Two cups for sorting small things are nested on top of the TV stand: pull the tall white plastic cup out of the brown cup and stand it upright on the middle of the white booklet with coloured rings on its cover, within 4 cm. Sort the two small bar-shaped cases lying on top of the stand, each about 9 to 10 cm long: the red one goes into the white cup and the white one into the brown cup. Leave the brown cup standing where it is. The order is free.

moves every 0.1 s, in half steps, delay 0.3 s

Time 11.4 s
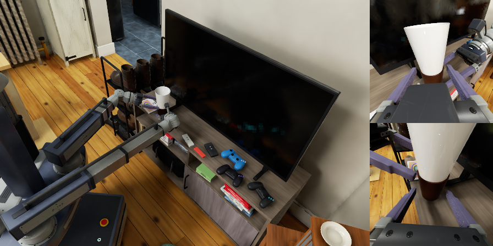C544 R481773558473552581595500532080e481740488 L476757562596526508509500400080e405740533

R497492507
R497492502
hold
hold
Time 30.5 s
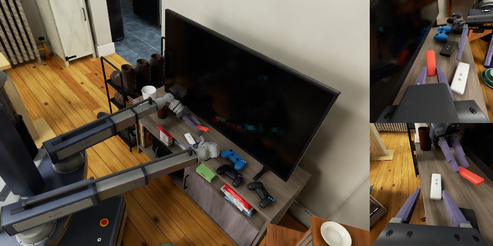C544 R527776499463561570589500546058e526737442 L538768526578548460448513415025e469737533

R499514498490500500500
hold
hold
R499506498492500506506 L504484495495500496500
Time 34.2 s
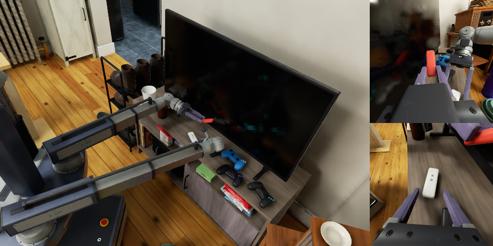C544 R535780505465567565588500547065e533737451 L543749520585518451450502413025e469737533

R499490498502500499460
R499492498500500500460
R499492498500500500465
hold
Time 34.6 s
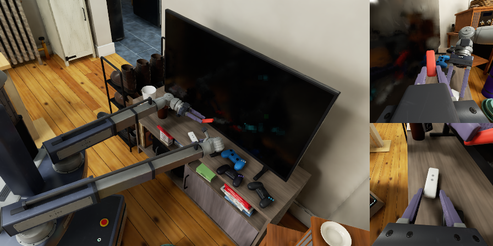C544 R535780505465567565588500547039e533737451 L543749520585518451450502413025e469737533

hold
R499490498 L499488498
R499484498e510492510 L499482498e510492510
R497474499e508482511 L499474498e510482510
R497464499e508472511 L499462498e510472510
R500456500e510464510 L499454498e510464510
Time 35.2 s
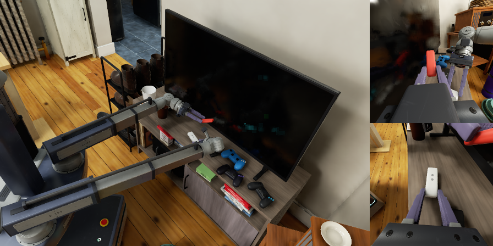C544 R535780505465567565588500547033e533737451 L543749520586518451450502413025e469737533

R500446500e511458509 L499444498e510458510
R499438498e512454506 L497438499e508454509
R499430498e512454504 L497430499e508454511
R499432498e513454505 L499432498e508454511
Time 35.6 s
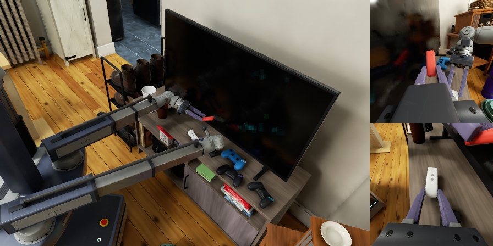C544 R535775505465567565588500547033e533732451 L543744520585518451450502413025e469732533

R497436499e510454508 L499436498e510454510
R497440499e510454510 L499440498e510454510
R499438498e511454509 L497438499e510454510
R499438498e511454509 L499438498e510454510
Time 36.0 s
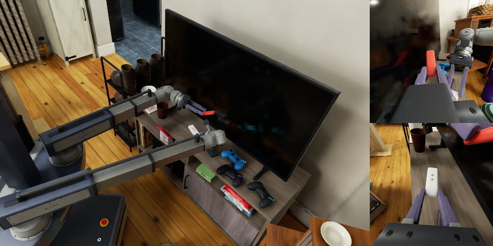C544 R535764505464566566588500547033e534722450 L543733520586516451450502413025e469722533

R499438498e511454509 L499438498e510454510
R499438498e511454509 L499438498e510454510
R499438498e511454509 L499438498e510454510
R499438498e511454509 L498438497e510454510
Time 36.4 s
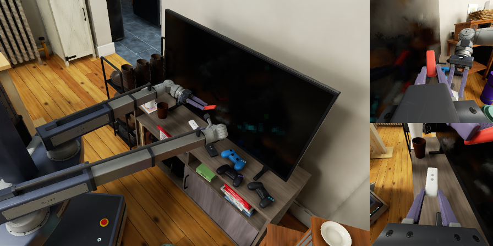C544 R535754505464566566588500547033e533712450 L543723520586516451450502413025e469712533

R499438498e512454511 L498438497e510454510
R497440499e511454512 L497440499e510454510
R497440499e511454512 L497440499e511454512
R499438498e512454511 L497438499e511454512
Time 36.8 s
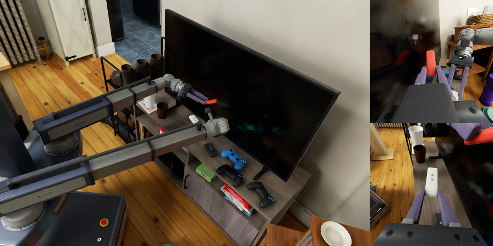C544 R535744505464566566588500547033e533702450 L543713520586516451450502413025e469702533

R499438498e512454511 L499438498e511454512
R499438498e512454511 L499438498e511454512
R497440499e511454512 L499440498e512454511
R499440498e512454511 L498440497e511454512
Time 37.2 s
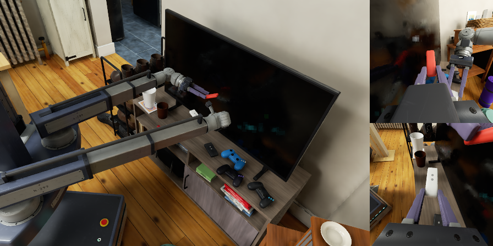C544 R535734505465566566588500547033e533692450 L543703520586516451450502413025e469692533

R499438498e512454511 L498438497e511454512
R499440498e512454511 L499440498e511454512
R499442498e511454512 L499442498e512454514
R497448499e510454515 L497448499e514454513
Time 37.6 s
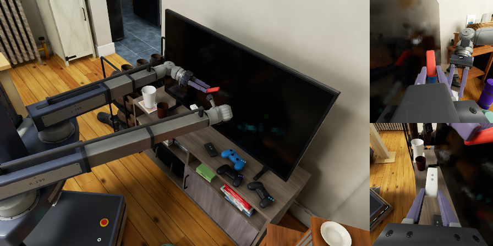C544 R535724505465566566588500547033e533682450 L543693520586516451450502413025e469682532

R497456499e510460515 L496456498e512460511
R496468498e512474514 L497466499e512474514
R498480497e514488513 L499478498e514488513
hold
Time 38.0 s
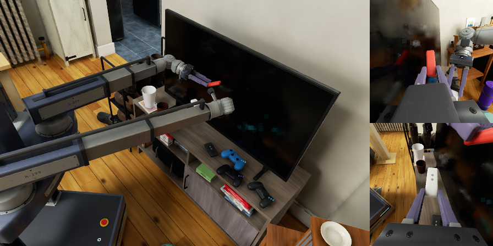C544 R535715505465567566588500547033e533672451 L543684520586517451450502413025e469672532

hold
R499492498
hold
hold
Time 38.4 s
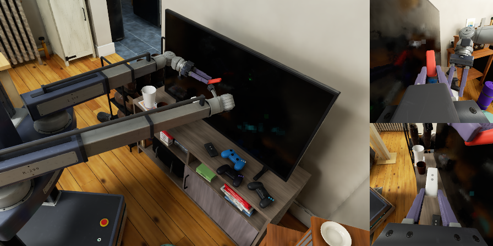C544 R535712505465567565588500547033e533668451 L543681520585518451450502413025e469668532

R492496506501494494500 L487498506497496507500
R483500514501486487500 L476508519493490515500
R473504524502478479500 L464518530489486520500
R469506526503474476500 L458526534488482525500
R466506528503472473500 L455532536488480528500
R466508528503472473500 L453532538486480529500
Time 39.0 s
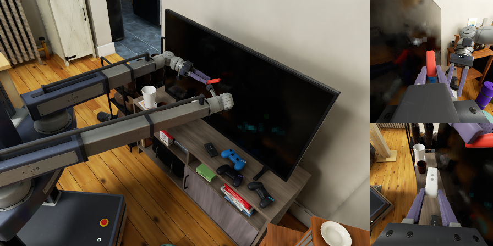C544 R533712507465569564586496551033e532668453 L541682522586520453453498412025e467668533

R466508528503472473500 L453532538485482527500
R467506530503472473500 L454532539485480527500
R467506530503472473500 L453534538485480527500
R467506530503472473500 L452534536485480527500
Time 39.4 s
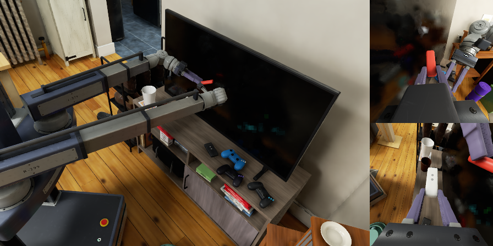C544 R527716513466574558572481566033e525668461 L532690530587533462467482407025e459668534

R469506529503472473500 L452532536485480527500
R469506529502472474500 L452532536485480527500
R469506529502472474500 L450532537486480529500
R467504530503472473500 L451532534488482528500
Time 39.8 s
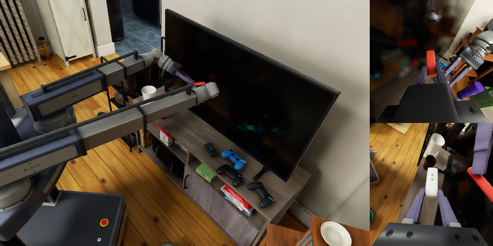C544 R521719519469579553552467579033e518668469 L523698538584546470485466407025e452668536

R469502529503472473500 L451530534488480528500
R469502529503472473500 L451530534485480527500
R469502529502472474500 L451528534485480527500
R467502530502472474500 L451528534486480529500
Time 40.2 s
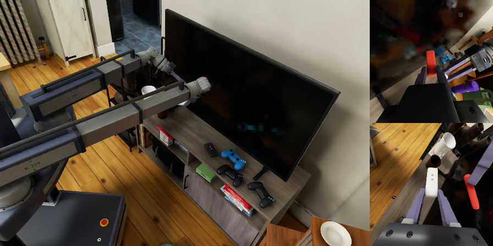C544 R515721525473583549532459586033e510668477 L514706545578558475503457410025e447668539

R470500531502472474500 L452526533488480528500
R470498531503472473500 L451524531488480528500
R470498531503472473500 L450522533488480528500
R469498529502472474500 L450520533488480528500
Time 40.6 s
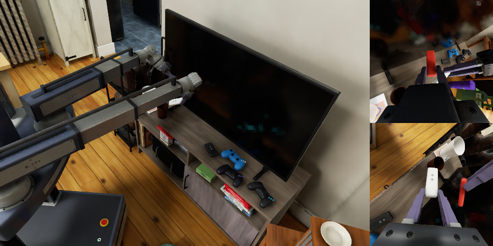C544 R509724531479586546506454589033e501668485 L504713552568570479525451417025e445668544

R470496531502472474500 L451518531488480528500
R470496531501472473500 L451516531488478528500
R470494531501472473500 L451514531488478528500
R470492531502470474500 L450512530488480528500
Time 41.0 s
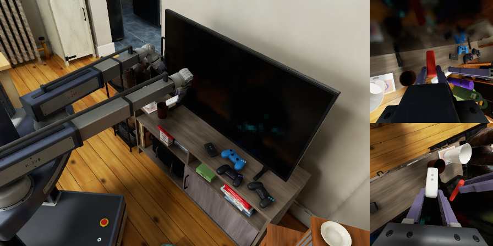C544 R502725539488589543476455586033e491668491 L493721560554582481549451428025e443668549

R472492529502470474500 L450510530488480528500
R470490531502472474500 L450508530489480530500
R470490531501472473500 L450504530489480530500
R470490531501472473500 L450502530489480530500
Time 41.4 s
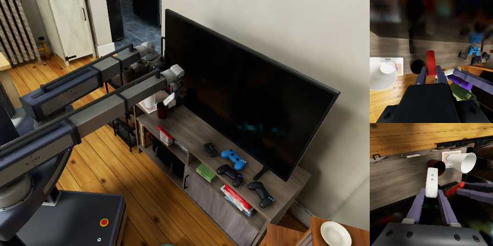C544 R497726545496590542451461578033e482668498 L484726567540590481568457441025e443668556

R471488532501472473500 L450498530489480530500
R470486531502472474500 L450496530491480528500
R470486531502470474500 L447494529491478528500
R470486531502472474500 L449490528491478528500
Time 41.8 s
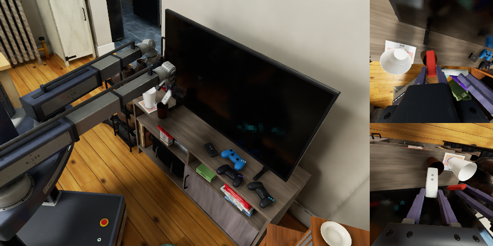C544 R491726552504590543430472565033e472668503 L474729573524595478584468455025e444668564

R471484532502472474500 L451488527492480530500
R473484528500474476500 L454486525494484526500
R477486523499480481500 L463486521496486522500
R483486514500486486500 L473486514496490515500
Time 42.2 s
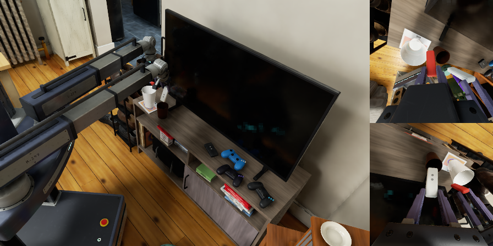C544 R485725559511588545414486549033e463668508 L463730580508596473594484471025e444668573

L486486507498494508500
R496490501501496497500
hold
hold
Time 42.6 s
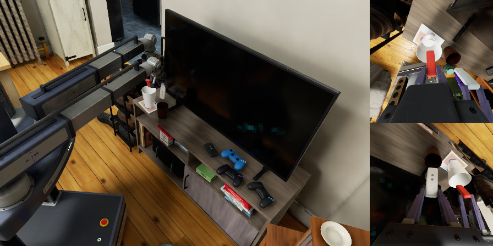C544 R481724564517587547406499535033e456668511 L456729584496595470598499481025e445668579

L499488498
hold
R499492498
R499498498e512508514 L499496498e512508514
R499510498e510520515 L499508498e512520514
R499526498e510534515 L499522498e510534515
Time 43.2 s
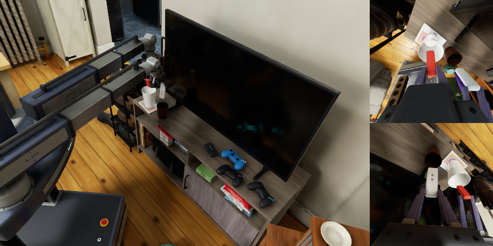C544 R481723564517586548406500534033e456668511 L455729585495595469598500482025e445668580

R499538498e513542518 L499534498e511542512
R497550499e513546522 L499546498e508546509
R497552499e513546522 L499548498e509546506
R497550499e512546521 L497548499e508546509
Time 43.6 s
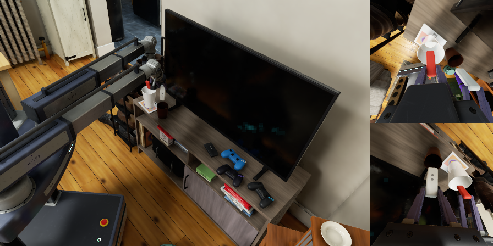C544 R481727564517586548406500534033e456672511 L456733585495595470598500482025e445672580

R498546497e512546514 L497546499e509546513
R498546497e512546514 L499546498e509546513
R499546498e512546514 L499544498e511546512
R499546498e511546516 L499544498e509546513
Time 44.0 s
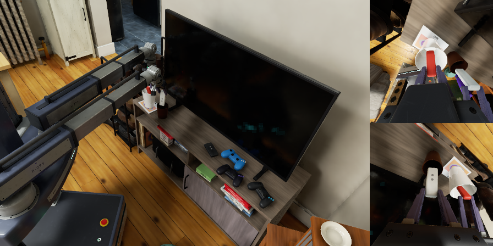C544 R481738564517587546406500534033e456682512 L456743585495596471598500482025e445682579

R499546498e510546515 L497546499e509546513
R499548498e510546515 L499546498e508546511
R499544498e509546513 L499542498e509546513
R499534498e507546507 L499534498e511546519
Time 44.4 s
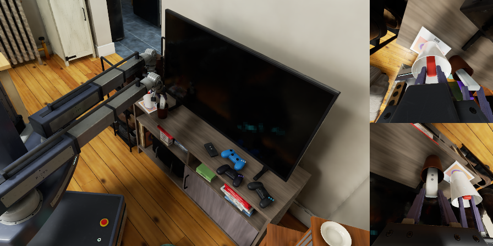C544 R481749564517587546406500534033e456692512 L456754585495595471598500482025e445692579

R499518498e507532507 L497518499e511532519
hold
hold
hold
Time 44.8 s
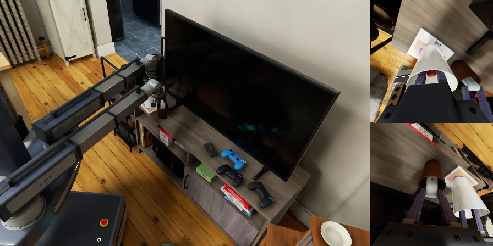C544 R481758564517586547406500534033e456702512 L456764584495595470598500482025e445702580

hold
R497494499500500500521 L500490500502500499510
L500490500502500499507
hold
hold
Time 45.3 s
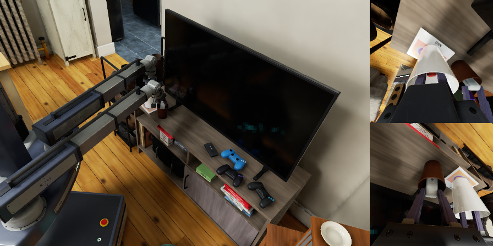C544 R481758564517586548406500534033e456703511 L455764584495595469598500482025e445703580

hold
hold
hold
L497488499
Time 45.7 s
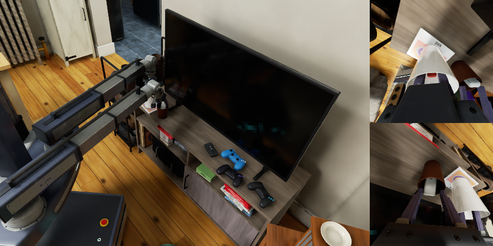C544 R481758564517586547406500534046e456703511 L456764584495595469598500482028e445703580

hold
R499492498
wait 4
R499484498e509494513 L499482498e511494512
R499470498e509480513 L499468498e511480512
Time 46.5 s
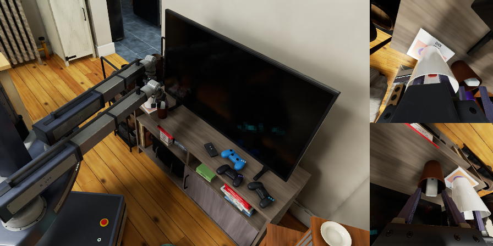C544 R481758564517586547406500534054e456703511 L455764584495595469598500482032e445703580

R499454498e511464512 L499450498e512464514
R499440498e508456509 L499436498e513456518
R499432498e506452505 L499428498e513452522
R497432499e506454505 L497428499e513454522
R497436499e508454511 L497430499503500501500e513454518
